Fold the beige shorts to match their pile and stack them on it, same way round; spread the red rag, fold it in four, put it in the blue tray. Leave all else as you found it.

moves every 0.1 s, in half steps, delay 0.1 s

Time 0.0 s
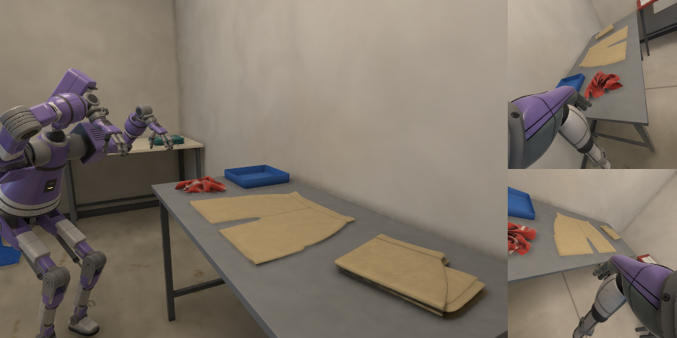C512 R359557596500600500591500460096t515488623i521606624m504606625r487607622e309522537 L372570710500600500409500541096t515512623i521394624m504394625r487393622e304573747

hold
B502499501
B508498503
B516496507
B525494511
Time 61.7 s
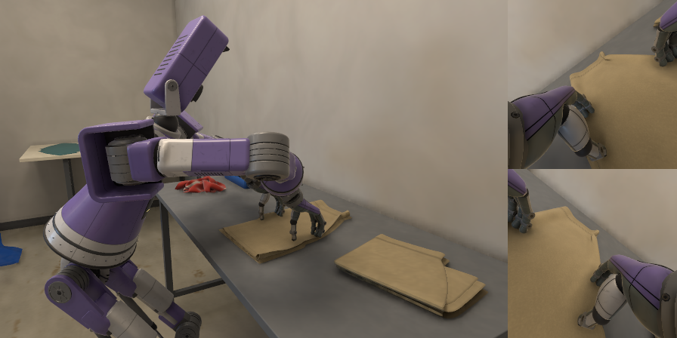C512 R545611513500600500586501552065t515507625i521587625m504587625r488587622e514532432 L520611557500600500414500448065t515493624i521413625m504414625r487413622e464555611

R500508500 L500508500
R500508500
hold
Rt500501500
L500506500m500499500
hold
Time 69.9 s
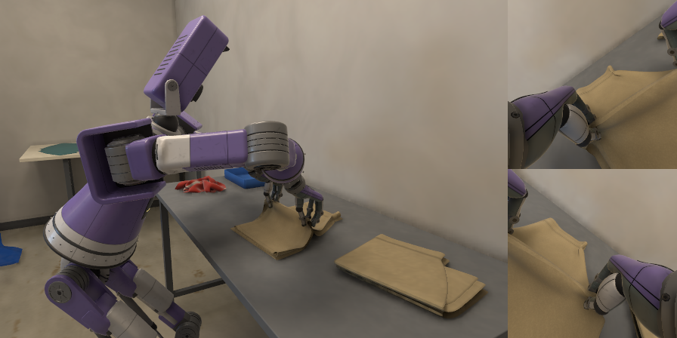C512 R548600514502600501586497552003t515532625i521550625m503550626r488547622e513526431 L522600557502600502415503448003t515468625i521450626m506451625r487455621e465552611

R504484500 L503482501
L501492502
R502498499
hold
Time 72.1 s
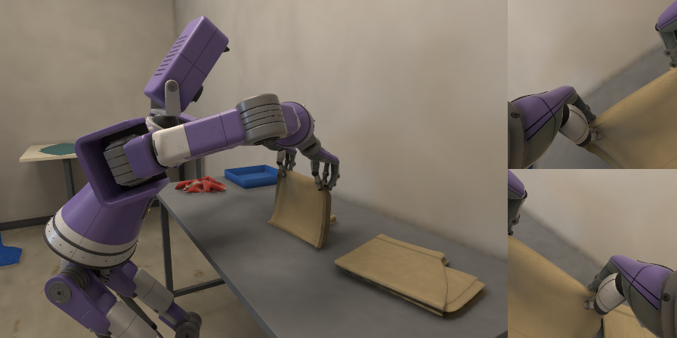C512 R561570518507600504586492551003t514532625i521550625m503550626r488547622e510512433 L535570561508600504414509449003t515468625i521450626m506451625r487455621e473545609

R530456503502502496500e496486509 L534456505502502496500
R531456500502502496500e497482514 L534456505502502496500
R532454502502502496500 L533456503502502496500
R531458500502502496500 L533458503502502496500
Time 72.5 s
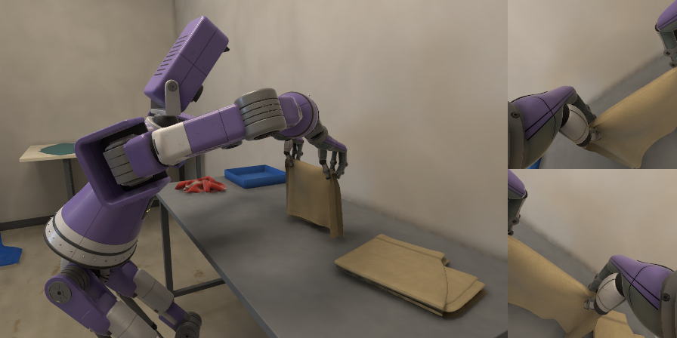C512 R567561519510599505586489549003t514532625i521550626m503550626r488547622e510509435 L542561562510599506414512450003t515468625i521450626m506451625r487455621e478543606

R531460500502502496500 L534458502502502496500
R529462498502502496500 L533462501502502496500
R531462497501502497500 L533462501
R531466497501502497500 L532466499501502497500
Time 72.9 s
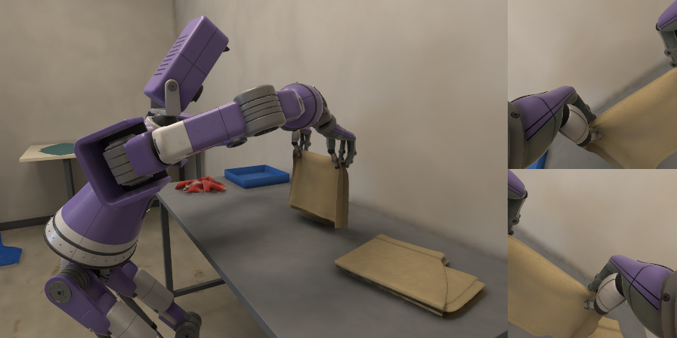C512 R574552519512599507587486548003t514532625i521550626m503550626r488547622e509508438 L550552562512599507413514452003t515468625i521450626m506451625r487455621e483540603

R530468495501502497500 L533466496501502497500
R529468494501504497500 L533468496501502497500
R529472494 L530470495501502497500
R527474495501502497500 L527472495501502497500e514482489
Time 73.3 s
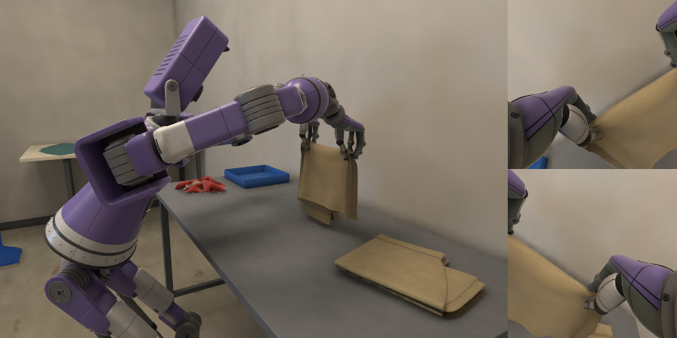C512 R580546518514599507587485547003t514532625i521550626m503550626r488547622e509508441 L557545562514599507413515453003t516468625i521450626m506451625r487455621e488538599

R525476494 L527476495501502497500
R524476492501502497500 L525478494
R521480492 L522480493501502497500
R517484494 L520484495
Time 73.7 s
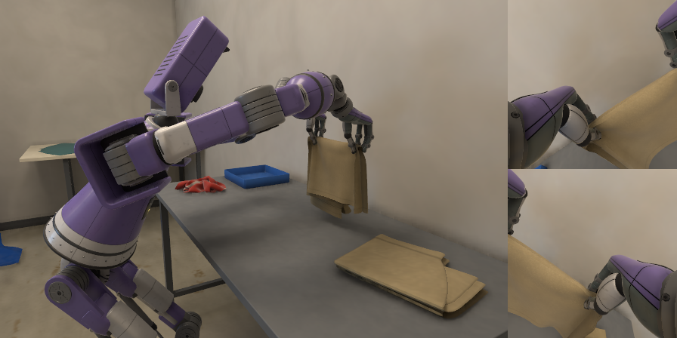C512 R585541517515599507587484546003t514532625i521550626m503550626r488547622e510508445 L562541561515599507413517454003t516468625i521450626m506451625r487455621e492535596

L512490497
R504496500
hold
hold
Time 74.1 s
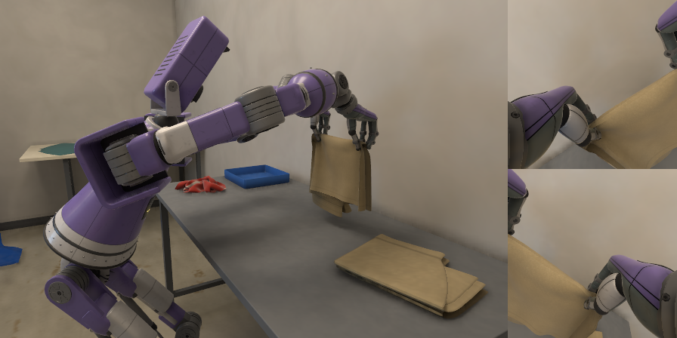C512 R588538516515599507588483545003t514532625i521550626m503550626r488547622e510508447 L565538560516598507412517455003t516468625i521450626m506451625r487455621e493534594

hold
hold
hold
hold
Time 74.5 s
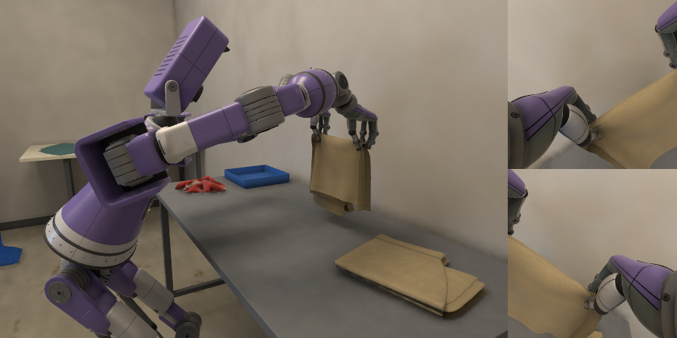C512 R588538516515599507588483545003t514532625i521550626m503550626r488547622e510508447 L565538560516598507412518455003t516468625i521450626m506451625r487455621e493534594

hold
hold
hold
hold
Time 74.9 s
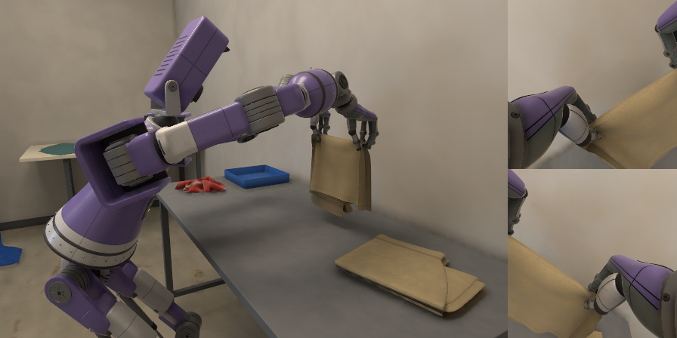C512 R588538516515599507588483545003t514532625i521550626m503550626r488547622e510508447 L565538560516598507412518455003t516468625i521449626m506451625r487455621e493534594

hold
hold
hold
hold
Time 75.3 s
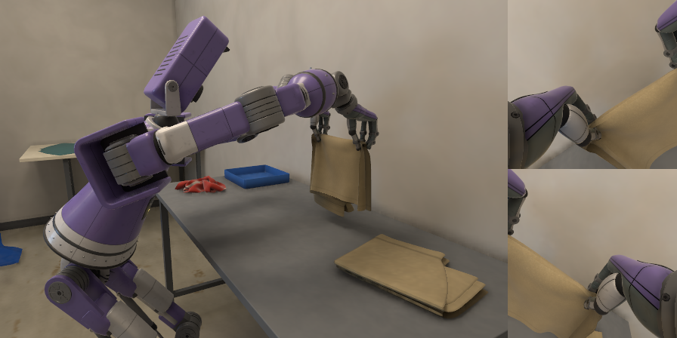C512 R588538516515599507588483545003t514532625i521550626m503550626r488547622e510508447 L565538560516598507412518455003t516468625i521449626m506451625r487455621e493534594

hold
hold
hold
hold
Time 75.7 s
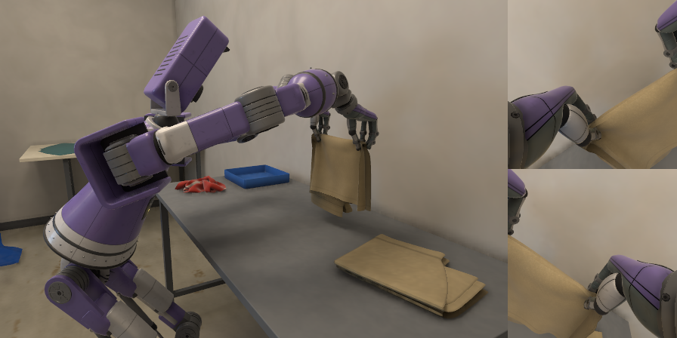C512 R588538516515599507588483545003t514532625i521550626m503550626r488547622e510508447 L565538560516598507412518455003t516468625i521449626m506451625r487455621e493534594

hold
hold
hold
hold
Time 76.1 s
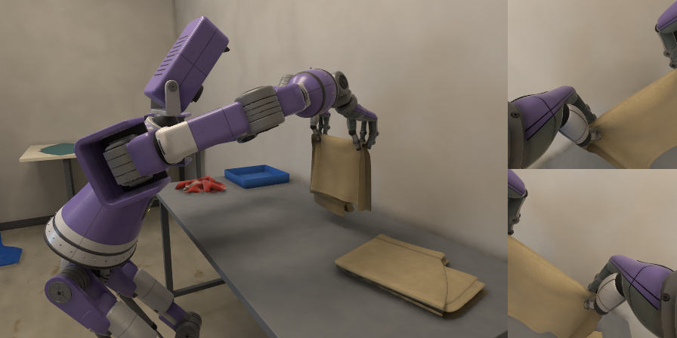C512 R588538516515599507588483545003t514532625i521550626m503550626r488547622e510508447 L565538560516598507412518455003t516468625i521449626m506451625r487455621e493534594

hold
hold
hold
hold
